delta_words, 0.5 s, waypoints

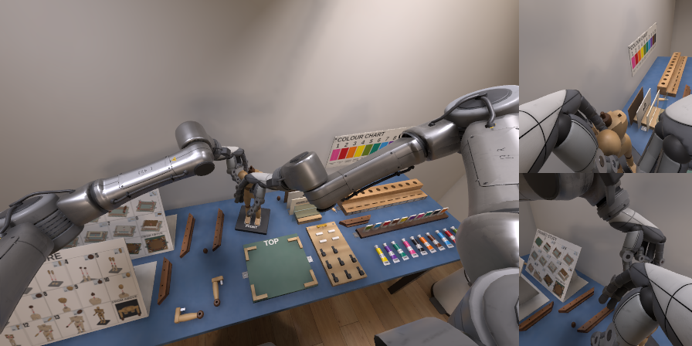R -45 471 369, -42 87 -27, -55 0 84, 42, tips 14 21 134, 26 79 135, 7 80 135, -11 44 71. L -60 463 492, 28 95 -14, -40 -2 -92, 20, tips 15 -26 134, 16 -75 135, 7 -49 68, -11 -47 60. Base. Head -13 42. Camera 804, 0 67 74, 100 0 0

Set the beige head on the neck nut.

R right 0 close 1t500501499i501500500m500500500r499500499 L right 30 up 55 away 46 ccw 2 close 16t500484496i502517496m500501501r500500500 B500500500 E500500
